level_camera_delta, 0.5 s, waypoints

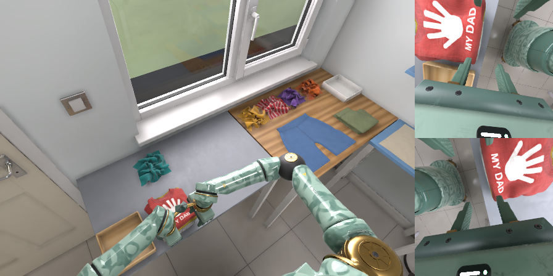R -1 891 292, -15 99 -7, -56 -3 83, 51. L -86 892 234, 11 99 11, 57 3 -82, 50. Base. Camera 1049, 4 79 61, 100 -5 0

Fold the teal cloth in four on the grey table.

R494482508500500500499 L495483508500501500499
